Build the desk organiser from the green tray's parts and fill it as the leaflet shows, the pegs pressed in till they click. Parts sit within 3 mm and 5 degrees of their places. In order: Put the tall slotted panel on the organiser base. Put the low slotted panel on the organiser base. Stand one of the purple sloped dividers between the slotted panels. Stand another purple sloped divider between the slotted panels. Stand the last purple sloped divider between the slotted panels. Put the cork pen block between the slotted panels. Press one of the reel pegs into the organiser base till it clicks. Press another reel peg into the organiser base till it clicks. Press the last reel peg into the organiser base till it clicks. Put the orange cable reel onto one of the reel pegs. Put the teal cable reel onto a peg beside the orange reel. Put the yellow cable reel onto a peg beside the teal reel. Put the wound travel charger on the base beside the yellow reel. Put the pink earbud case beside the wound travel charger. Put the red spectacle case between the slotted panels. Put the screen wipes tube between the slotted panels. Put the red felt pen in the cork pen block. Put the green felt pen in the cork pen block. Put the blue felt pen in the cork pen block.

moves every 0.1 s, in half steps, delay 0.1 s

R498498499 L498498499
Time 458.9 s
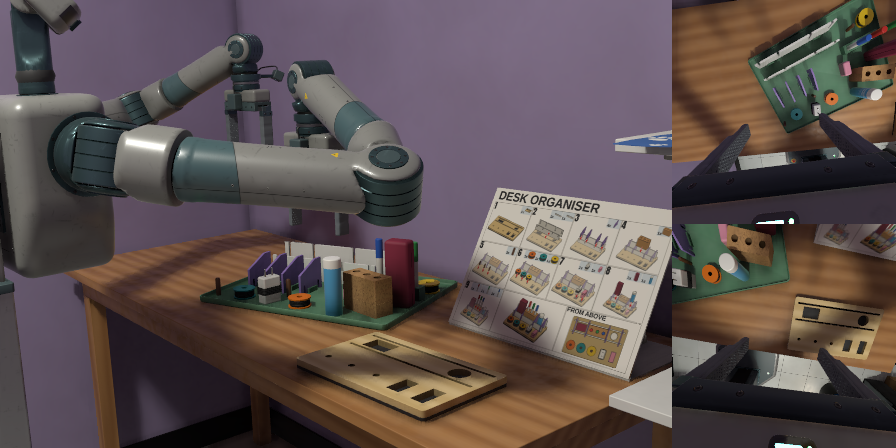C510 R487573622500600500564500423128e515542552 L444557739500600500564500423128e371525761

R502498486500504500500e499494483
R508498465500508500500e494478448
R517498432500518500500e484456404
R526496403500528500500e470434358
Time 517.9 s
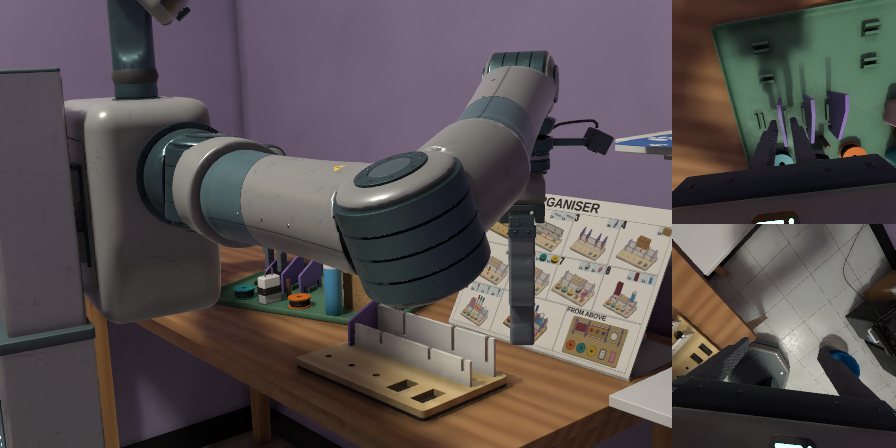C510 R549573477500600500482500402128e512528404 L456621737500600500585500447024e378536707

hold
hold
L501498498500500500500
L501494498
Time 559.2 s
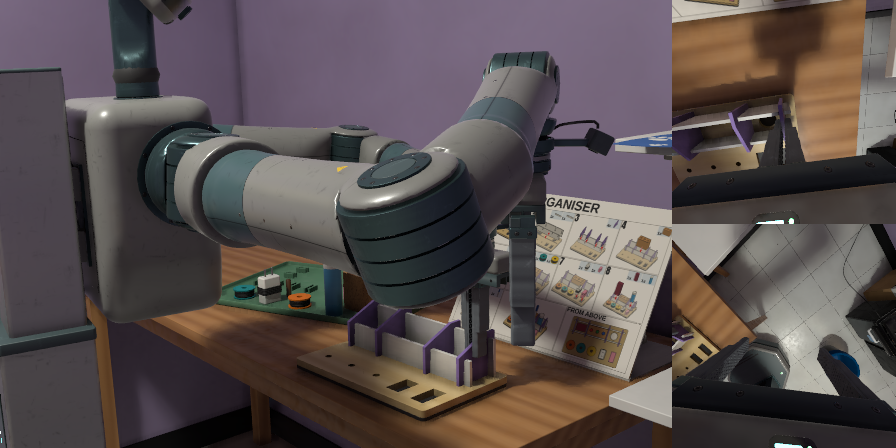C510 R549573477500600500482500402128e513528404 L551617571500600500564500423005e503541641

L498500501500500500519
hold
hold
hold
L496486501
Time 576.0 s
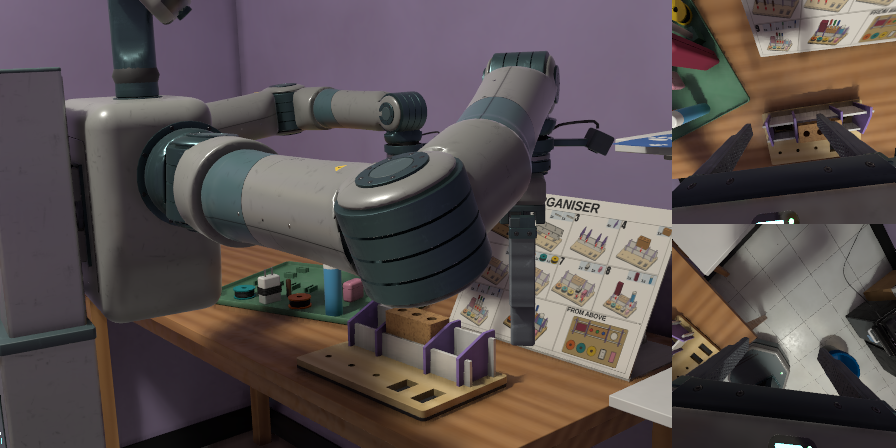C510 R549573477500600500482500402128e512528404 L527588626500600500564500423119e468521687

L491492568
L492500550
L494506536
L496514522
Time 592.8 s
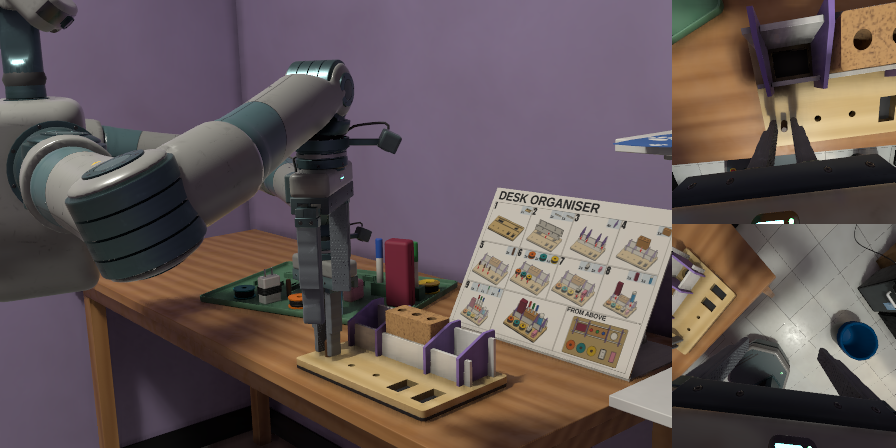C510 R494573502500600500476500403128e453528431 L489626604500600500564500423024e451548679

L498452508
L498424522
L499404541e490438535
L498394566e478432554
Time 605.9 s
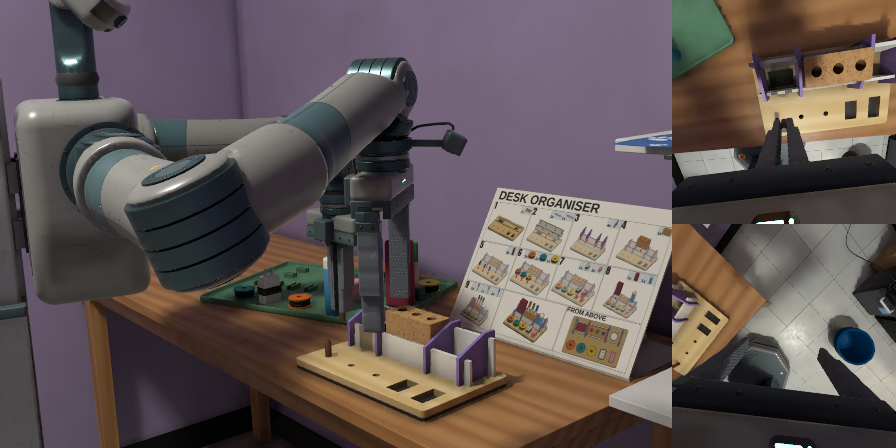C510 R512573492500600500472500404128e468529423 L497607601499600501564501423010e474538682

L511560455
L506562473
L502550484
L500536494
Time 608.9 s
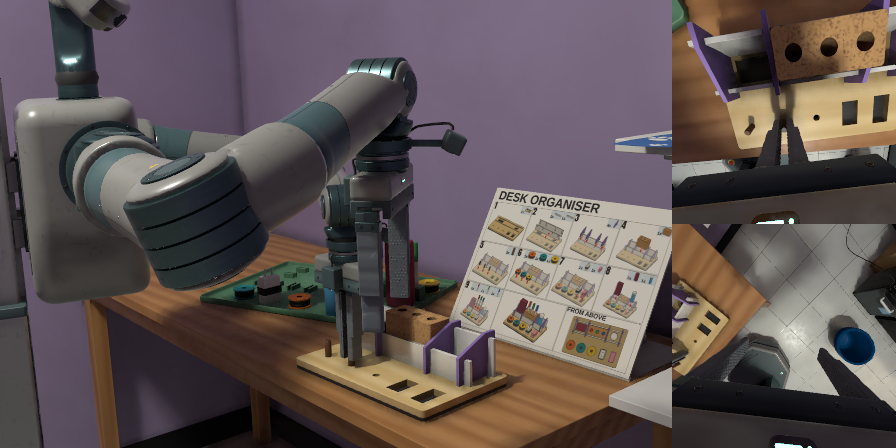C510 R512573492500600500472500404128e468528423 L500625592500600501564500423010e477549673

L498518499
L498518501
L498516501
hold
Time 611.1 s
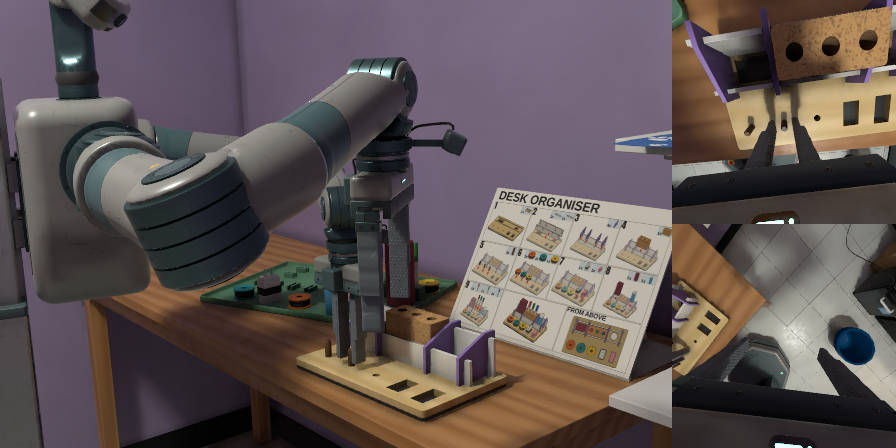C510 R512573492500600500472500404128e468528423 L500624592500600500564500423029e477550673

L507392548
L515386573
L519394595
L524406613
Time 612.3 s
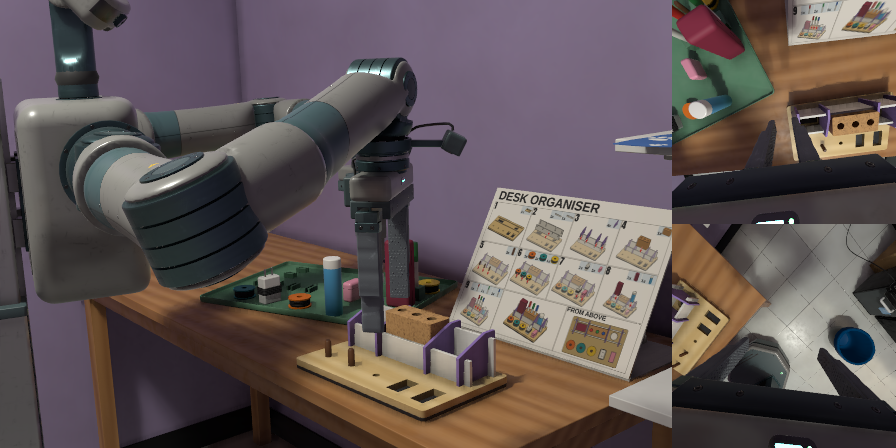C510 R512573492500600500472500404128e468528423 L512591640500600500564500423029e459529704

L532480651
L532484651
L531486652
L531486652e465494529
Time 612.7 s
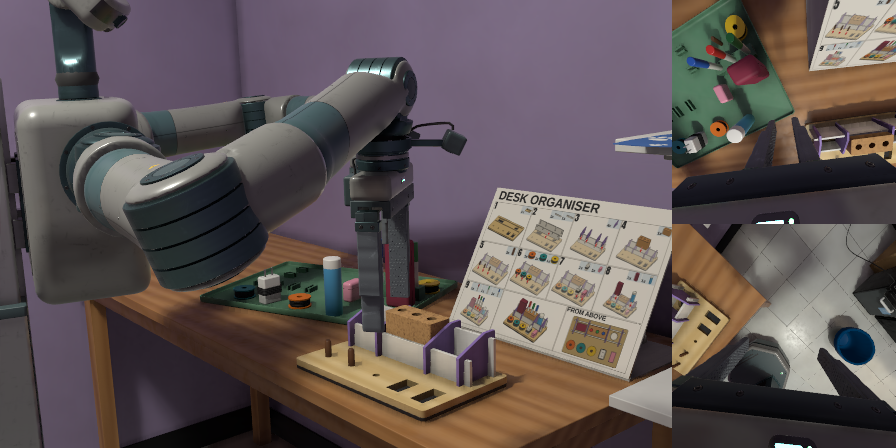C510 R512573492500600500472500404128e468529423 L518588662500600499564500423029e450528712

Re504498501 L531486652e471490523
L531486652e479492517
L530488650e482492512
L530490650
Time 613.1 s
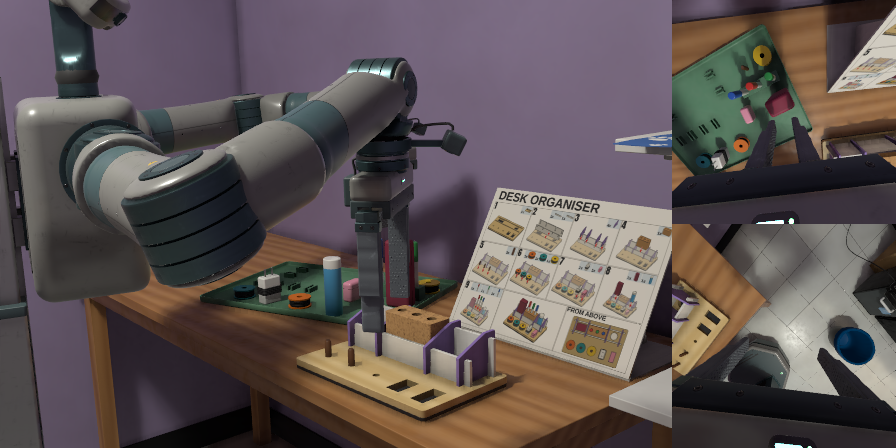C510 R512573492500600500472500404128e467528423 L523587685499600499564500423029e445527717

L530498644
L529512633
L524534619
L521562602
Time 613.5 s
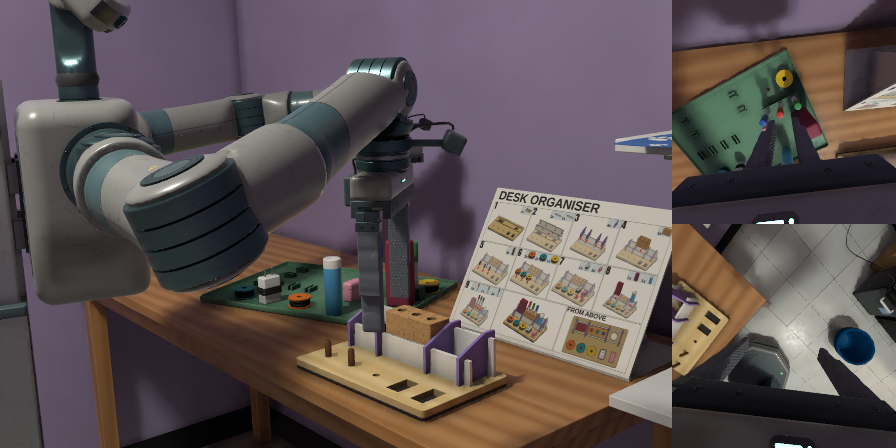C510 R512573492500600500472500404128e468529423 L528587707499600499564500423029e444526717

L516588582
L512612562e514556487
L508624544e514556487
L503620526e514560487
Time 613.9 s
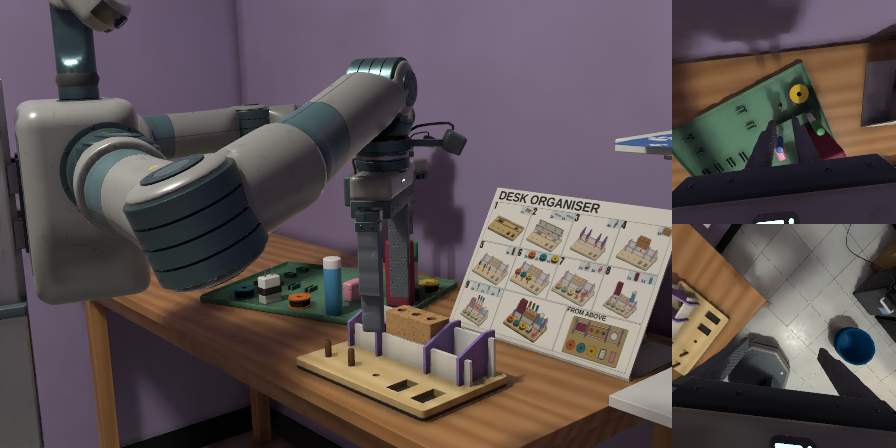C510 R512573492500600500472500404128e468529423 L531600719499600499564500423029e446532716

L501602513e510554488
L501572504e507540490
L499546502
L498524501
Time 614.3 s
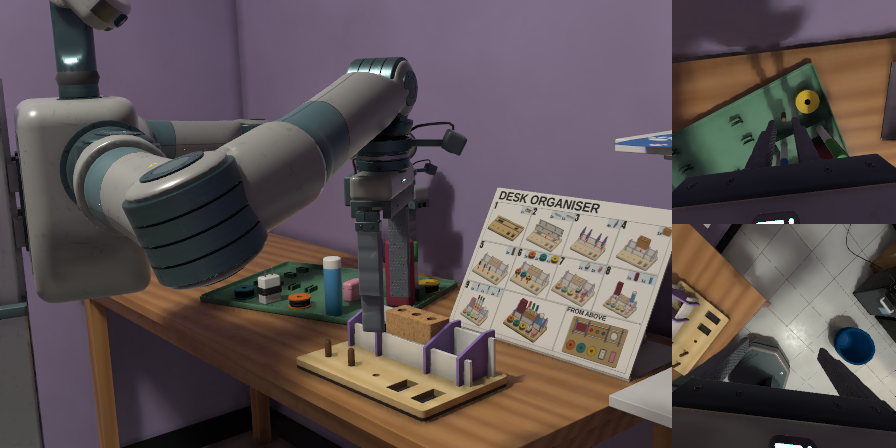C510 R512573492500600500472500404128e467528423 L532615722499600500564500423029e447540715

hold
hold
hold
L498500499
hold
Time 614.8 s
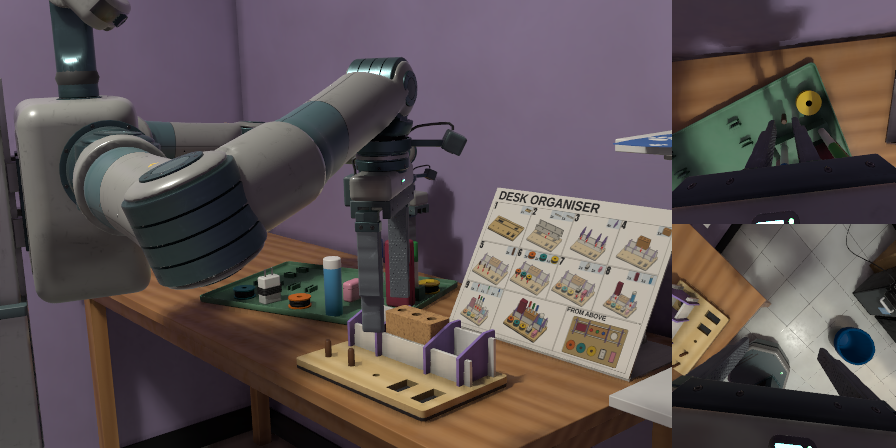C510 R512573492500600500472500404128e467528423 L532617722500600500564500423029e447542714

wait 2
L498508499
L496520499
L496536499
L496548501
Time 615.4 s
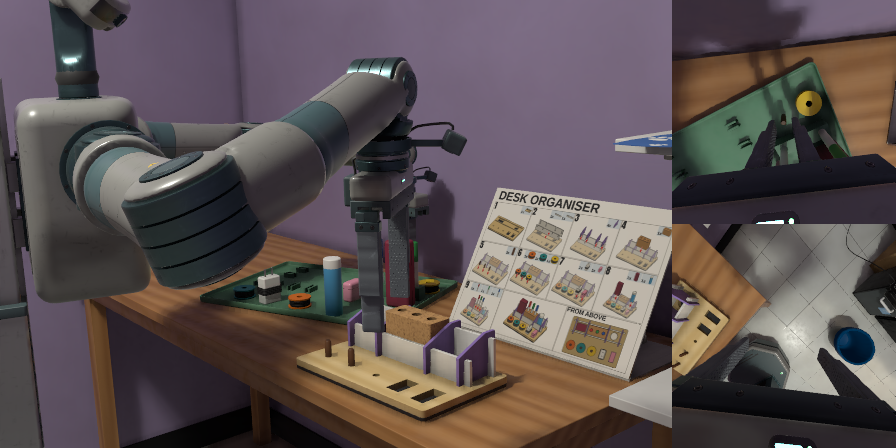C510 R512573492500600500472500404128e467528423 L532619721500600500564500423029e448542714

L498546501
L498538501
L498524501
hold
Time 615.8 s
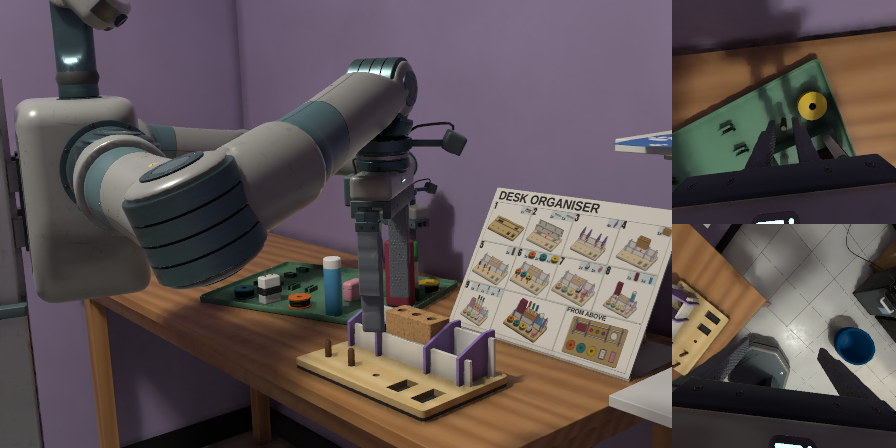C510 R512573492500600500472500404128e467528423 L532626721500600500564500423029e448546713

hold
L498500499
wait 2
L498498499500500500470
hold
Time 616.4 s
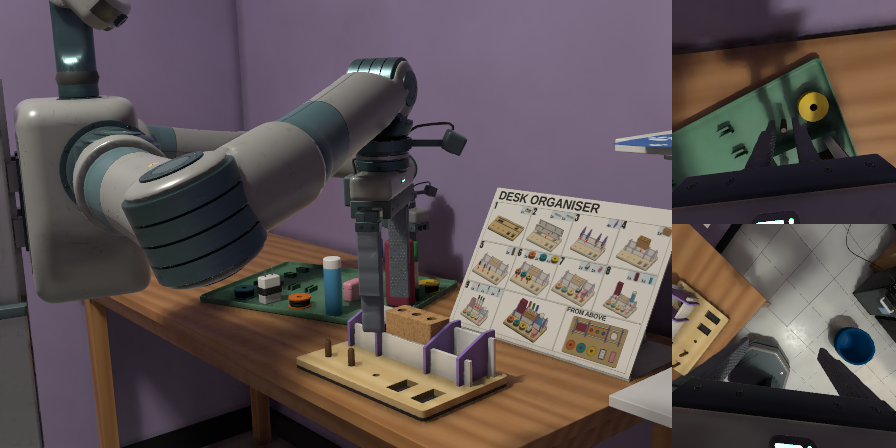C510 R512573492500600500472500404128e467528423 L532627721500600500564500423029e448547713

hold
hold
L498486501
L498464501
L496434499
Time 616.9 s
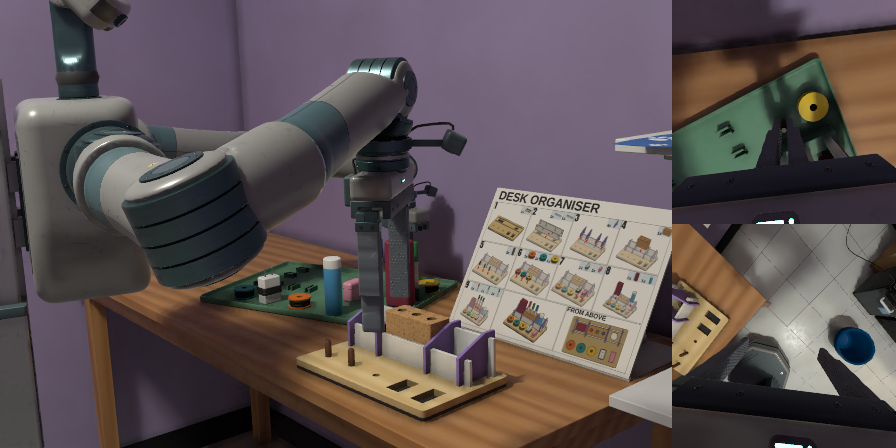C510 R512573492500600500472500404128e467528423 L532627721500600500564500423010e448547713

L497404497e497446510
L495382490
L496366484
L493360473
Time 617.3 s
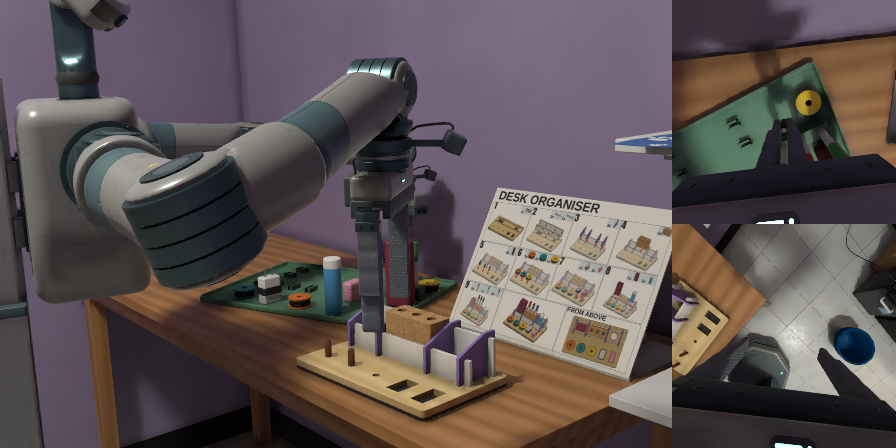C510 R512573492500600500472500404128e467528423 L532615721500600500564500424010e447541715

L492360462
L490370447
L487386430
L486412411e501454496
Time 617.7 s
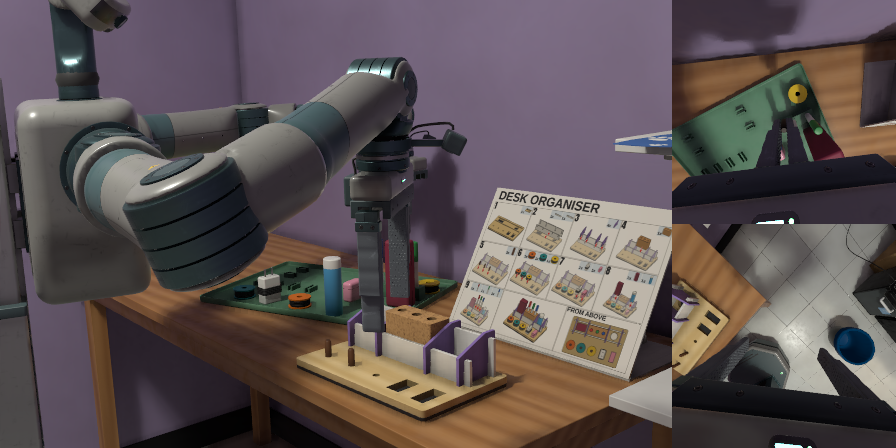C510 R512573492500600500472500404128e468529423 L531595716500600500564500423010e446530716

L483442393
L479470377
L478490367
L477504360
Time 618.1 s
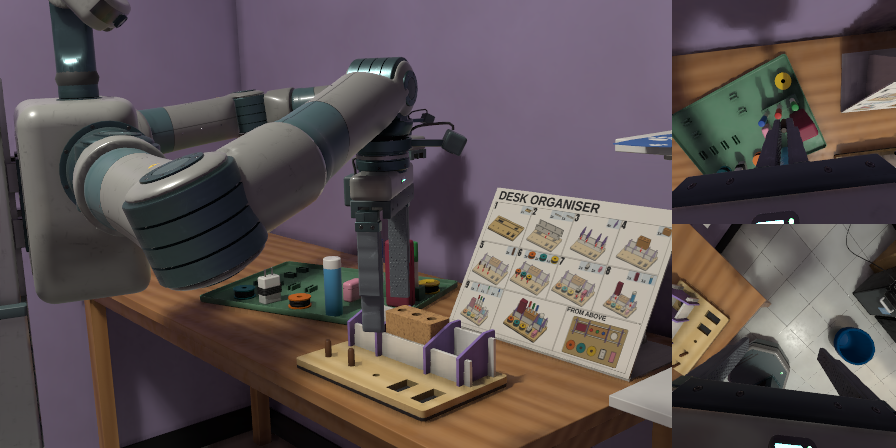C510 R512573492500600500472500404128e468528423 L529583701500600501564501424010e445525716

L476510358
L477512356e530504475
L477512354
L477510354
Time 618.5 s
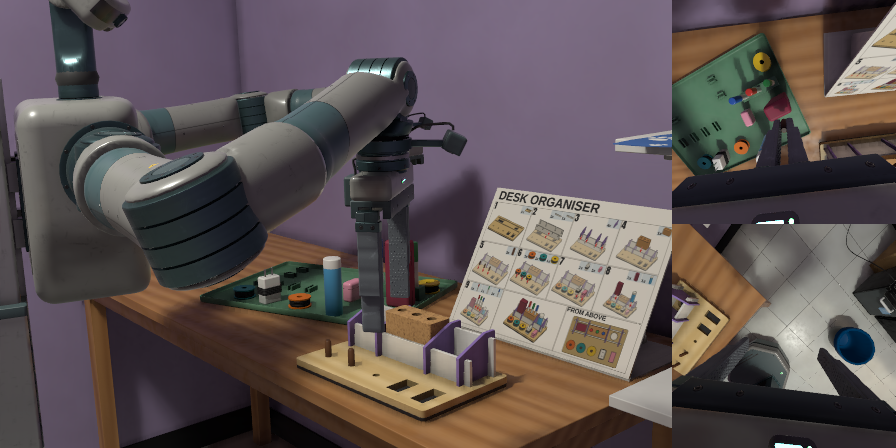C510 R512573492500600500472500404128e468528423 L526585680500600501564501424010e448526714

L477512354
L477512356
L477512356
L477512356
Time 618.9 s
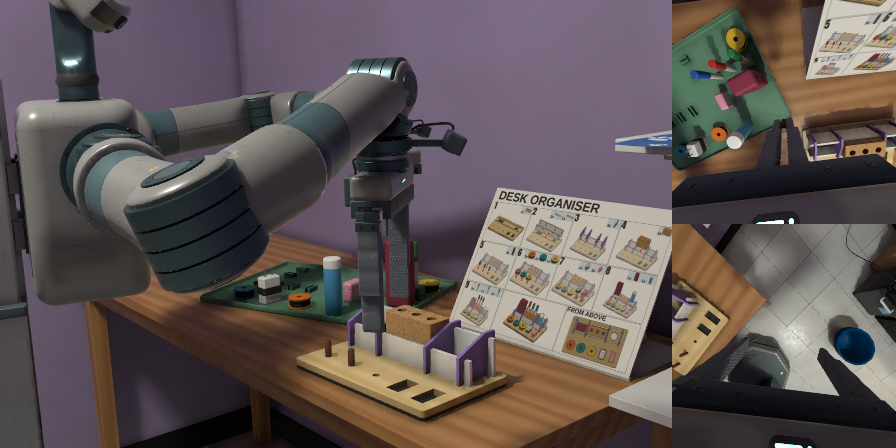C510 R512573492500600500472500404128e468529423 L522586658500600501564501423010e454526708

L477514356e558502435
L477518356
L476520358
L476522358
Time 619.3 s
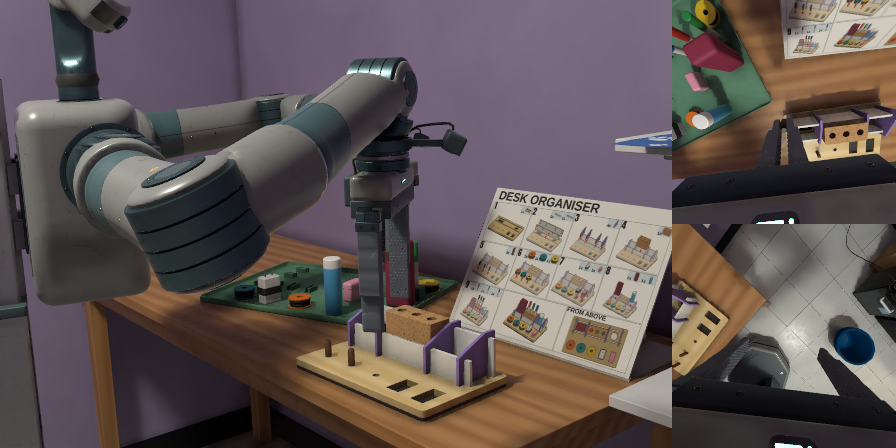C510 R512573492500600500472500404128e468529423 L519589636500600501564501424010e463527699

L476526358
L476532358
L477538360
L478542365
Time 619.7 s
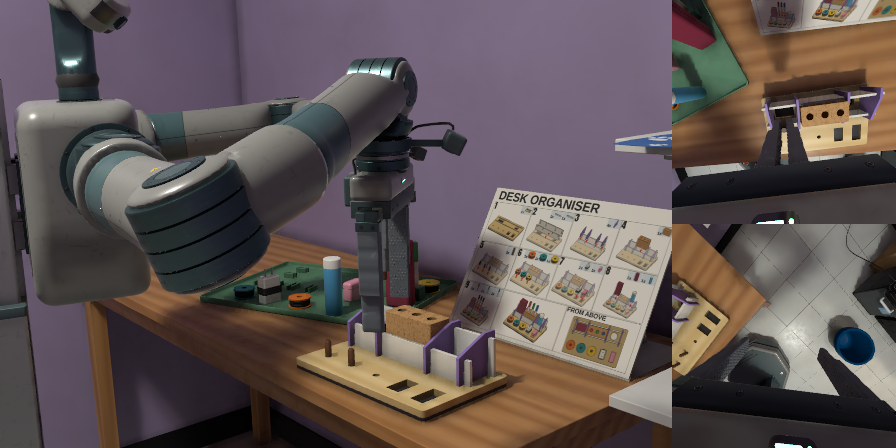C510 R512573492500600500472500404128e468529423 L516593614500600501564501424010e471529687

L479548371
L480554382
L482562395e532536418
L485566413
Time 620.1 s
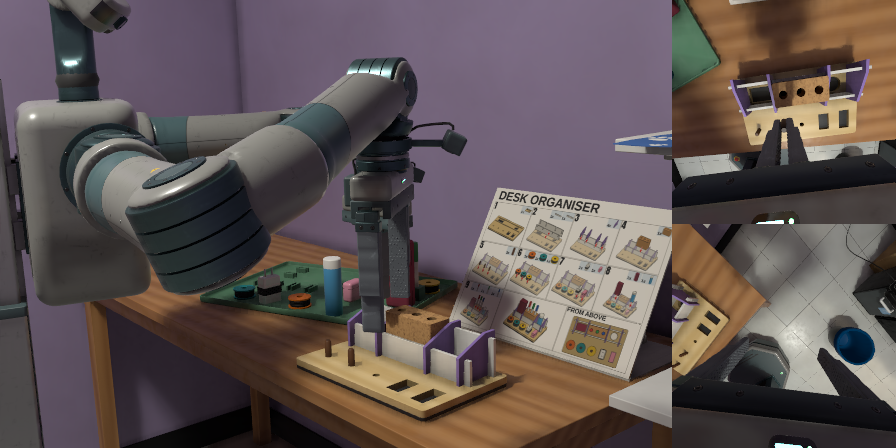C510 R512573492500600500472500404128e468529423 L512600594499600501564501423010e479534672

L487572430
L490574449
L493576467
L495566480
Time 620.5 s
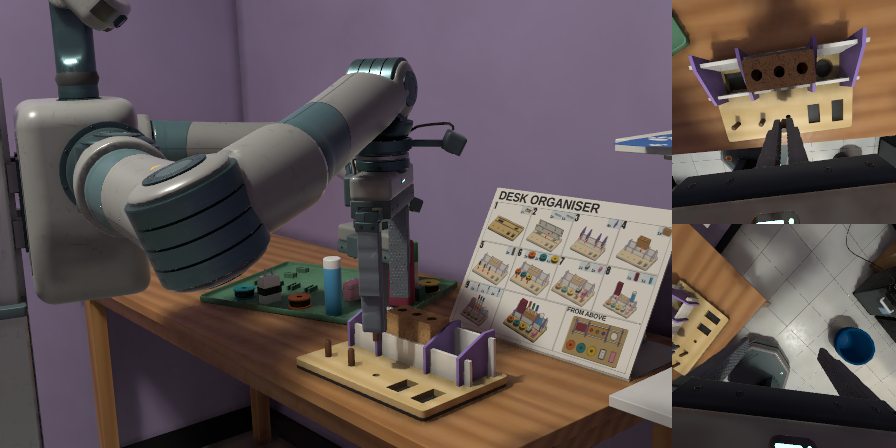C510 R512573492500600500472500404128e468528423 L510611582499600501564501423010e482540662

L496548491
L497530497
L496516499
L498510499
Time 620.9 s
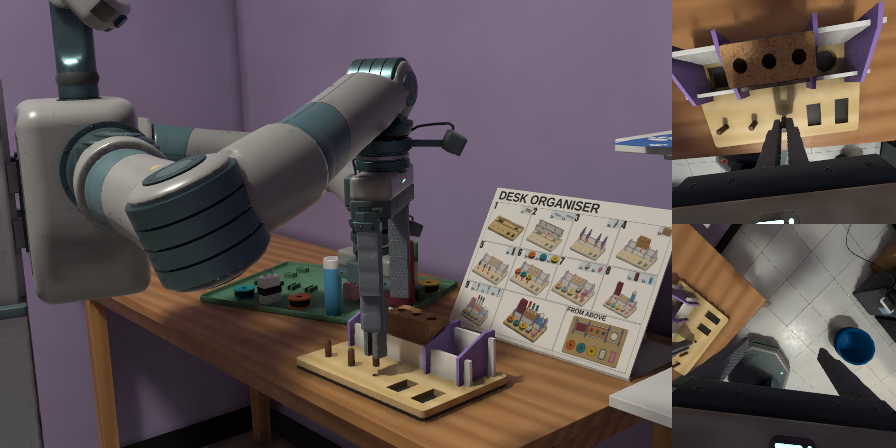C510 R512573492500600500472500404128e468528423 L510620580500600500564501423010e482545659

hold
hold
hold
hold
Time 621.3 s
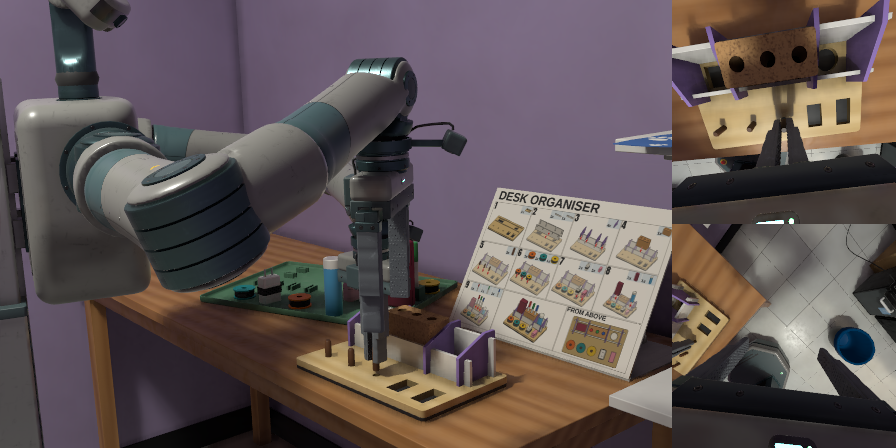C510 R512573492500600500472500404128e468528423 L510621580500600500564500423010e482546659

L498498501
hold
L497498503
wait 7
L496498501
L496500499
L496502499
L496506499
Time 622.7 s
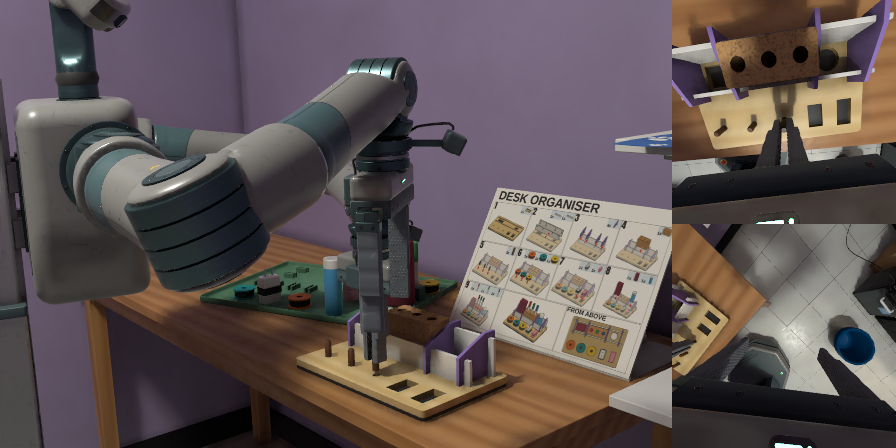C510 R512573492500600500472500404128e468528423 L510621580500600500564500423010e482546660

L498508501
L498510501
L498510501
L498510501
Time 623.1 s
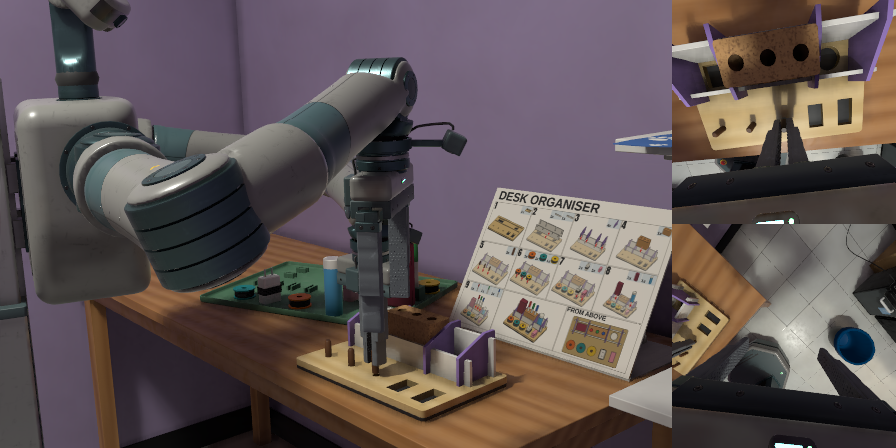C510 R512573492500600500472500404128e468528423 L510623580500600500564500423010e482547659

L498508501
hold
hold
L496502501
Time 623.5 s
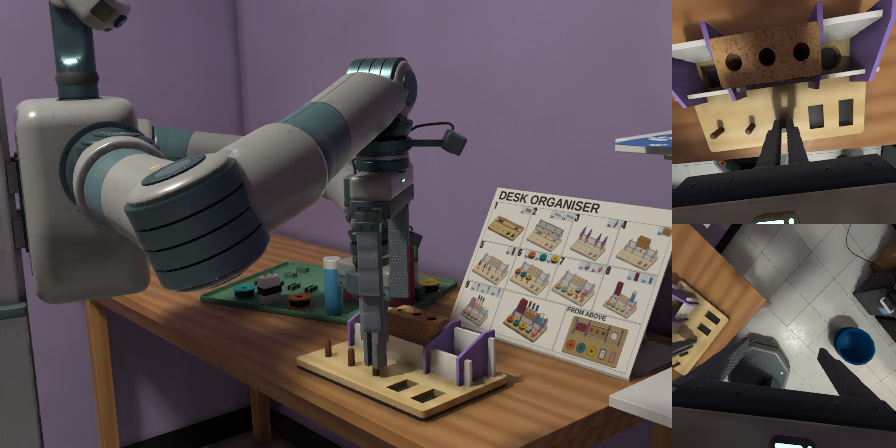C510 R512573492500600500472500404128e468528423 L510624580500600500564500423010e482548659

hold
hold
L496508501
L496514501
L496516501
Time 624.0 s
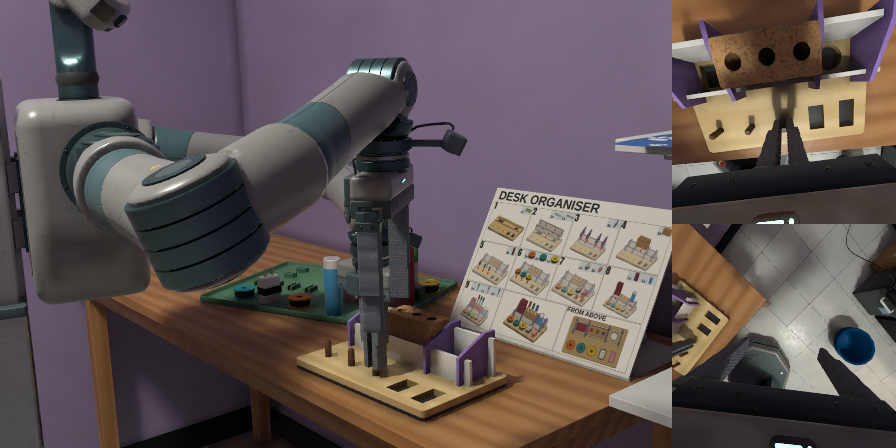C510 R512573492500600500472500404128e468528423 L510625580500600500564500423010e481548659

L496516501
L496516501
L496516501
hold
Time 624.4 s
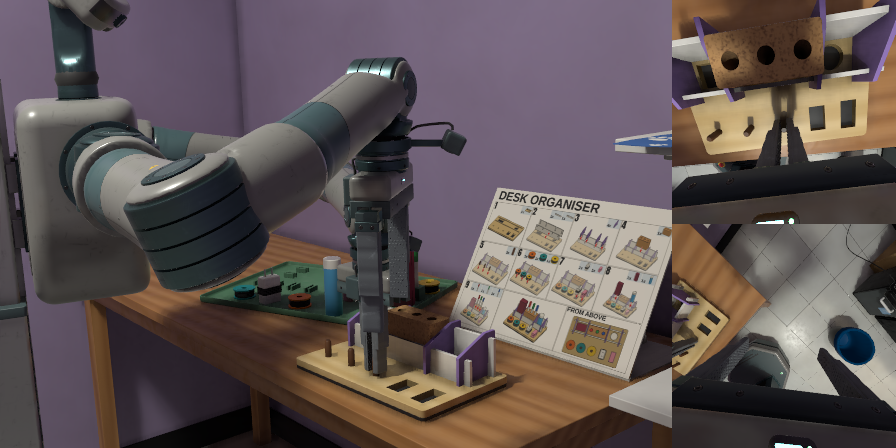C510 R512573492500600500472500404128e468528423 L510626580501600500564500423010e481549659

hold
L496502501
L496498501
L496496501
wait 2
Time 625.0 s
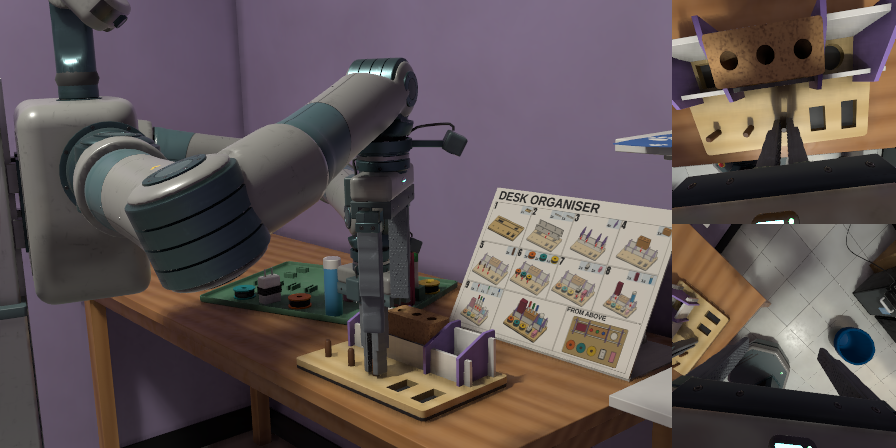C510 R512573492500600500472500404128e468529423 L510626580500600500564500423010e481550659

L496496501500500500540
L496496501500500500540
L498496501500500500540
L498498501500500500520
hold
